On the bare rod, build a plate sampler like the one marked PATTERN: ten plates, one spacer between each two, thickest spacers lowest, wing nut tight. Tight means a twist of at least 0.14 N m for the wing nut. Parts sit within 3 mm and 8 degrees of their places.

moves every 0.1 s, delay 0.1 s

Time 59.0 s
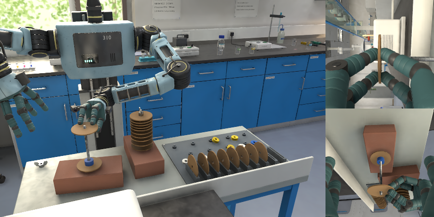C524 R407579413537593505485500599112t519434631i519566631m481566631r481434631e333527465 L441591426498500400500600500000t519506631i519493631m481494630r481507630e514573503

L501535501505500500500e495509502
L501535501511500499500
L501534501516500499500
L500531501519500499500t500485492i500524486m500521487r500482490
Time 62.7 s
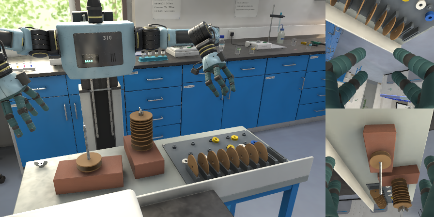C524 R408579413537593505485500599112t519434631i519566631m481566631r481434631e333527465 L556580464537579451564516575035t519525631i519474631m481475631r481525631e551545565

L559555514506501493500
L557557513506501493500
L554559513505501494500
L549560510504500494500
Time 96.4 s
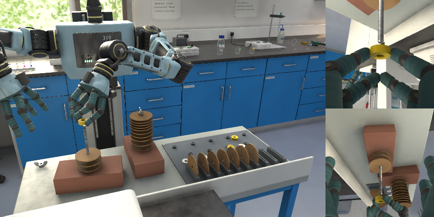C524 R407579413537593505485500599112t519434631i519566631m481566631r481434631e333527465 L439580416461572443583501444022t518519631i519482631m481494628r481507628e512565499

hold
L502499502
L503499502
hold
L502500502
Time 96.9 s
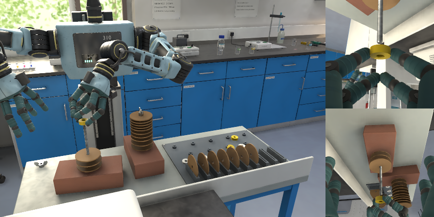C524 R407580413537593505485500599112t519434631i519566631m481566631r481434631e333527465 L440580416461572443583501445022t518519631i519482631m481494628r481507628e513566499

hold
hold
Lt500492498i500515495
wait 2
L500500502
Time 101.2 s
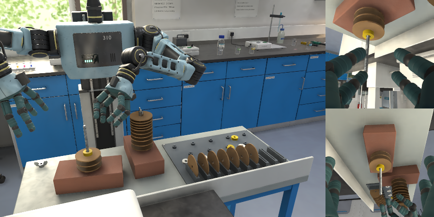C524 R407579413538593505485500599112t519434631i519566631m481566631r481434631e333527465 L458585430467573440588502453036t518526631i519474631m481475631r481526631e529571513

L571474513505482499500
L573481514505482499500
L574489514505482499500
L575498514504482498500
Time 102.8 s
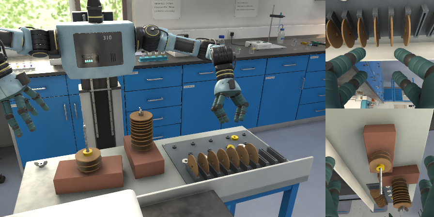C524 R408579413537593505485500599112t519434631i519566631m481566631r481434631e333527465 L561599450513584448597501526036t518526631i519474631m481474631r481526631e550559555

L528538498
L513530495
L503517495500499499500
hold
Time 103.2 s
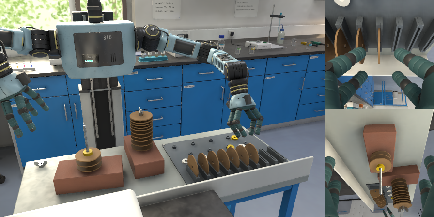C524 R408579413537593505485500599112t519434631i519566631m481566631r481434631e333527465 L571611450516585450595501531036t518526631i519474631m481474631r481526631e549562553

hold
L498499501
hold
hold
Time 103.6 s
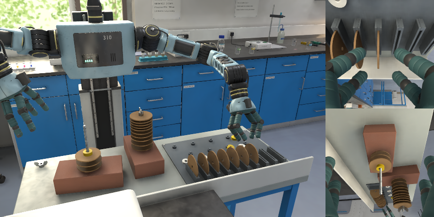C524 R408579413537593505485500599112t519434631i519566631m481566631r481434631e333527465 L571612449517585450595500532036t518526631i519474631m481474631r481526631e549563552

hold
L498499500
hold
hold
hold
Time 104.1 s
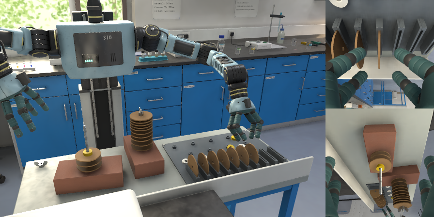C524 R408579413537593505485500599112t519434631i519566631m481566631r481434631e333527465 L571612449517585450595500532036t518526631i519474631m481474631r481526631e549563552

L499501500t500495500i500505500m500505500r500495500
L499503499i500506500
L500506497t500495500m500505500r500494500
L501509495t500495500i500506500m500505500r500494500
L501511494t500495500i500506500m500505500r500495500
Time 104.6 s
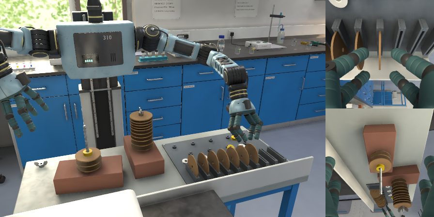C524 R408579413537593505485500599112t519434631i519566631m481566631r481434631e333527465 L571614448516585450595500532026t518521631i519479631m481479631r481521631e548564551

L501512493t500495500i500506500m500505500r500494500
L501511494t500495500i500506500m500505500r500494500
L501509495t500495500i500506500m500505500r500495500
L501507497t500495500i500506500m500505500r500494500
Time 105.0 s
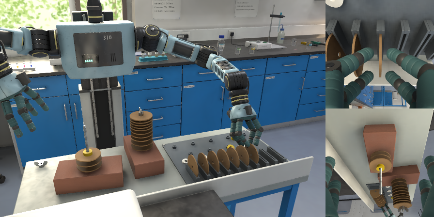C524 R408579413537593505485500599112t519434631i519566631m481566631r481434631e333527465 L572618446516585450595500532014t518515631i519485631m481484631r481515631e548566548

L500504498t500495500i500506500m500505500r500494500
Lt500495500i500506500m500505500r500494500
L500500500t500495500i500505500m500505500r500494500
Lt500495500i500501500m500505500r500499500
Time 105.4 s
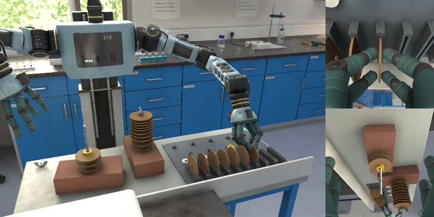C524 R408579413537593505485500599112t519434631i519566631m481566631r481434631e333527465 L572620444516585450595500532002t518509631i519492632m481490631r481509631e547567547

Lt500497498i500506497m500505498r500495497
Lt500492495i500516492m500513493r500486493
Lt500486492i500524486m500521488r500477487
L499498501t500485492i500525485m500522487r500476486
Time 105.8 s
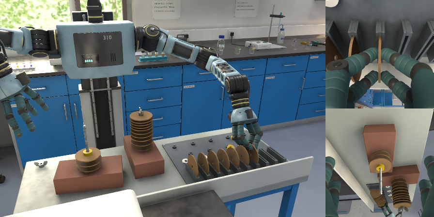C524 R408579413537593505485500599112t519434631i519566631m481566631r481434631e333527465 L572620444517585450595500532000t518507631i519493631m481493631r481507631e547567547

L499495501
L499485501i500524486
L499472501
L495454500
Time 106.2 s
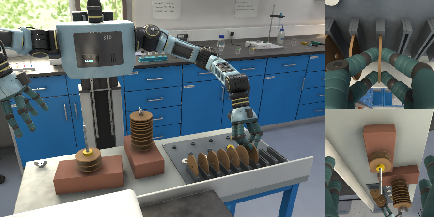C524 R408579413537593505485500599112t519434631i519566631m481566631r481434631e333527465 L572618444517585450595500532000t518507630i519494631m481493631r481506631e547566547

L488441498498499502500
L469441497494497507500
L451447495490495513500
L437455494487493518500
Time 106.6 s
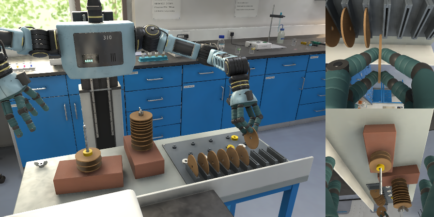C524 R408579413537593505485500599112t519434631i519566631m481566631r481434631e333527465 L568601443515584448594503533000t518507630i519494631m481493631r481506631e549562548

L431460494485492521500
L429464494484492522500e502496507
L427467494484492522500
L425469494484492523500
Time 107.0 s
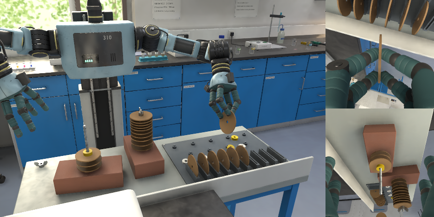C524 R408579413537593505485500599112t519434631i519566631m481566631r481434631e333527465 L542584440502574433586533539000t518507630i519494631m481493631r481506631e550560552

L423471493484492523500
L422475493483492524500
L422478493483492524500
L421484493482492524500
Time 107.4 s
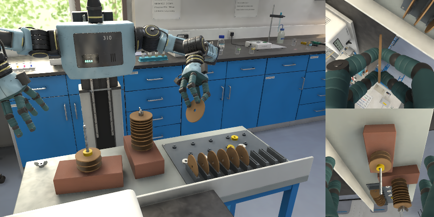C524 R408579413537593505485500599112t519434631i519566631m481566631r481434631e333527465 L519576437494561421571558539000t518507630i519494631m481493631r481506631e549563549

L420489493482492523500
L419494493482492523500
L419498493482491524500
L419502493482491524500
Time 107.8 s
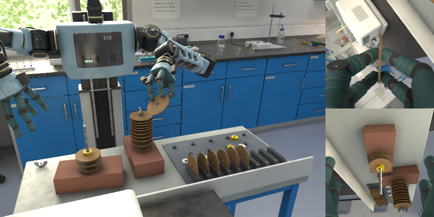C524 R408579413537593505485500599112t519434631i519566631m481566631r481434631e333527465 L488571432488537408545585529000t518507630i519494631m481493631r481506631e538581536

L419505493482491524500
L419508494482490524500
L420512494482491523500
L429520494485492518500e422536502
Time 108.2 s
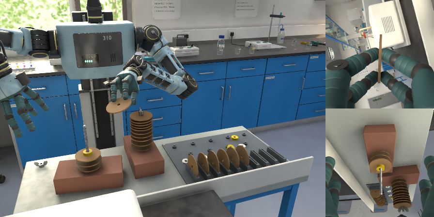C524 R407579413537593505485500599112t519434631i519566631m481566631r481434631e333527465 L460572428492514401515598512000t518507630i519494631m481493631r481506631e510601529

L442528495489495513500
L463532497
L481531500497500503500
L494522501
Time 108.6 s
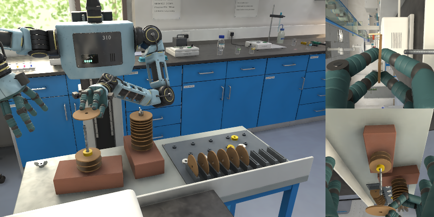C524 R407580413537593505485500599112t519434631i519566631m481566631r481434631e333527465 L442579426498501400500600501000t518507630i519494631m481493631r481506631e495607531

hold
hold
hold
hold
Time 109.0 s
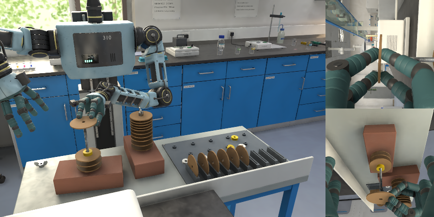C524 R407579413537593505485500599112t519434631i519566631m481566631r481434631e333527465 L441585426497500400500600500000t518507630i519494631m481493631r481506631e494608533

hold
hold
L502499502
hold
hold
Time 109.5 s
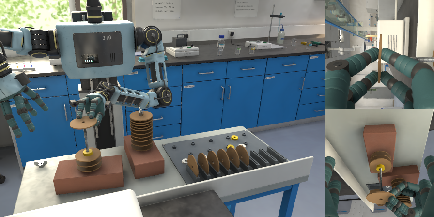C524 R407580413537593505485500599112t519434631i519566631m481566631r481434631e333527465 L441585426497500400500600500000t518507630i519494631m481493631r481506631e494608533

hold
L501501501
L501503501m500522487
L501504501
L501505501
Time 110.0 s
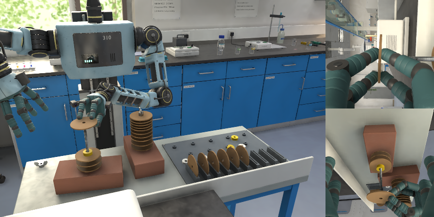C524 R407580413537593505485500599112t519434631i519566631m481566631r481434631e333527465 L441586426497500400500600500000t518507630i519494631m481493631r481506631e494608533

L501506501
L501506502
L501506502
L501506502
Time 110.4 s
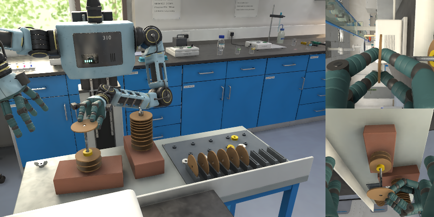C524 R407580413537593505485500599112t519434631i519566631m481566631r481434631e333527465 L441588426497500400500600500000t518507630i519494631m481493631r481506631e494609534

L501504501
hold
hold
hold
L500509501503500500500
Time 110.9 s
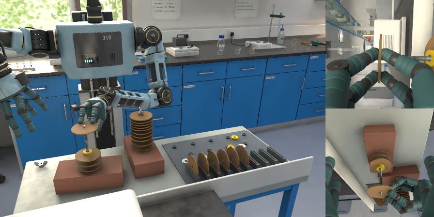C524 R407580413537593505485500599112t519434631i519566631m481566631r481434631e333527465 L441589426497500400500600500000t518507630i519494631m481493631r481506631e494609535

L501520501506500500500e501500500
L501528501512499499500t500487494e501499498
L501530501516500499500
L500529500518500499500
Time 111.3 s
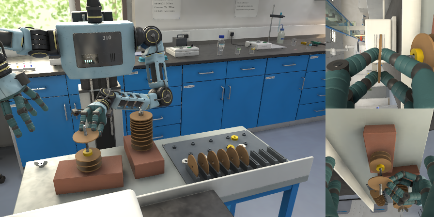C524 R407579413537593505485500599112t519434631i519566631m481566631r481434631e333527465 L441598426498512401500599512000t518507630i519494631m481493631r481506631e494609534

L500525500517500499500
L500516501512500500500
hold
L501502501
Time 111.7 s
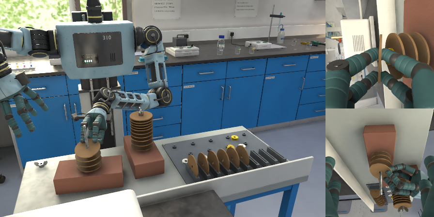C524 R407580413537593505485500599112t519434631i519566631m481566631r481434631e333527465 L441605426498527404501596527000t518507630i519494631m481493631r481506631e494608533

hold
hold
L501497505t500493497i500513494m500512494r500488494
L501494511t500501500i500501500m500501500r500500499
L502487520t500502500i500498500m500498500r500502500
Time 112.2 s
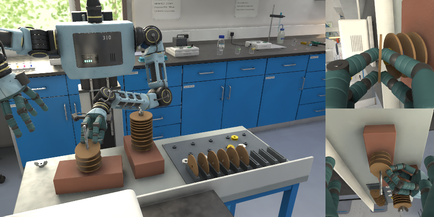C524 R407580413537593505485500599112t519434631i519566631m481566631r481434631e333527465 L441605426497528404500596528000t518508631i519493631m481492631r481507631e494608533

L502477529500500499500t500504500i500496500m500496500r500504500
L507459531501502497500t500510500i500488500m500489500r500510500e511498501
L513444527503504493500t500515500i500482500m500484500r500517500e514493488
L526438520506508485500t500513500i500485500m500486500r500514500e525484475
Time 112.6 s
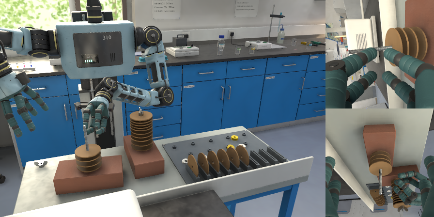C524 R407579413538593505485500599112t519434631i519566631m481566631r481434631e333527465 L442595435497529404503596529013t518515631i519486632m481486631r481514631e496609536

L538440514509512478500
L548444511511515473500
L553447512512517471500
L558452513512517471500
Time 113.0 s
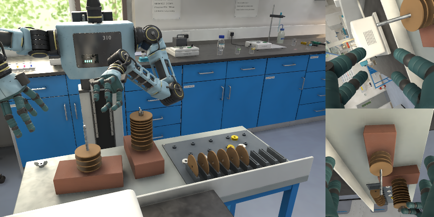C524 R407580413537593505485500599112t519434631i519566631m481566631r481434631e333527465 L458573441492543410536586537035t518526631i519474632m481475631r481525631e510599524

L563458514512517471500
L569467514512517471500
L575476515512516472500
L579489516511514475500
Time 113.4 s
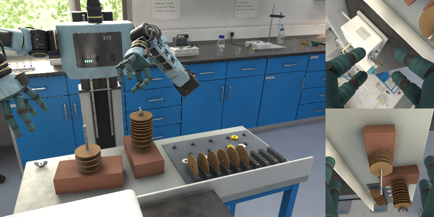C524 R407580413538593505485500599112t519434631i519566631m481566631r481434631e333527465 L477563445491557418566565538036t518526631i519474632m481474631r481525631e523588522

L580500516510513477500
L579513516509511480500
L577523516508510482500
L573532515507509484500e520494557
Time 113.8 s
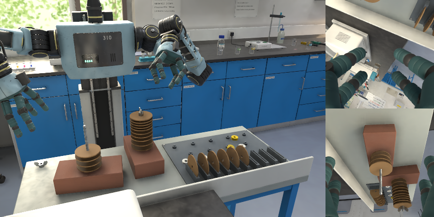C524 R408579413538593505485500599112t519434631i519566631m481566631r481434631e333527465 L508565452496569428587537531036t518526631i519474632m481474631r481525631e540579540

L570538515506508485500e513496554
L566544514506507486500e507497550
L564548513506506487500e503498545
L561552513505506487500e499500539
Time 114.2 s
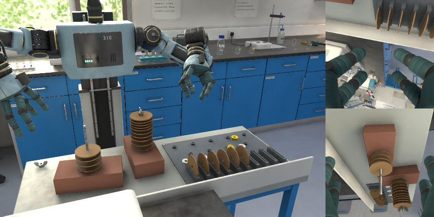C524 R408579413537593505485500599112t519434631i519566631m481566631r481434631e333527465 L529578456500574433594522524036t518526631i519474632m481474631r481525631e543578555

L559555513505505488500
L556558513504505489500
L553560512504504490500
L547562508503503492500
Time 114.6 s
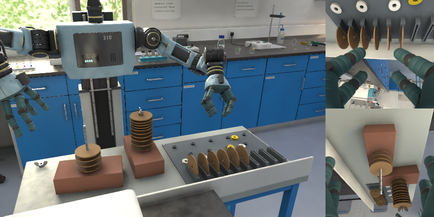C524 R408579413537593505485500599112t519434631i519566631m481566631r481434631e333527465 L550597461505577437598508518036t518526631i519474632m481474631r481525631e542578567

L539561504503502493500
L525555499
L513544496501500497500
L503527496
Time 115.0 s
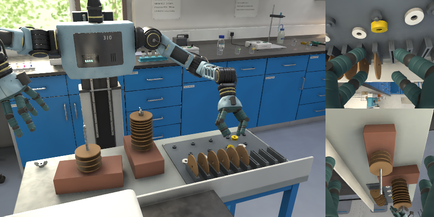C524 R408579413537593505485500599112t519434631i519566631m481566631r481434631e333527465 L563618462508579439599501514036t518526631i519474632m481474631r481525631e540581570

L500512497
hold
hold
L499500501
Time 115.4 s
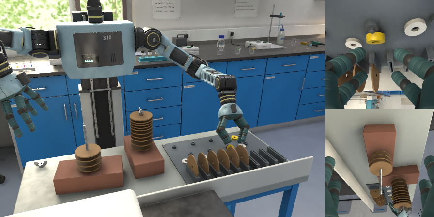C524 R408579413537593505485500599112t519434631i519566631m481566631r481434631e333527465 L564623461509579439599500515036t518526631i519474632m481474631r481525631e539584568

L499500501501500500500
L498500499506500501500
L498500497511500501500
L498499495515500502500
L499501495516500502500
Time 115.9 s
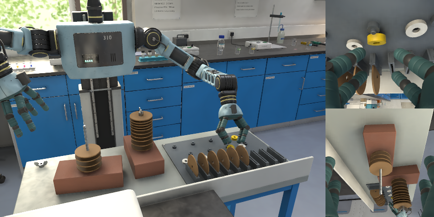C524 R408579413537593505485500599112t519434631i519566631m481566631r481434631e333527465 L563623460508582444599500515036t518526631i519474632m481474631r481525631e539583565

L498505496513500502500
L498511498509500501500
L497515500505500500500
L498516501
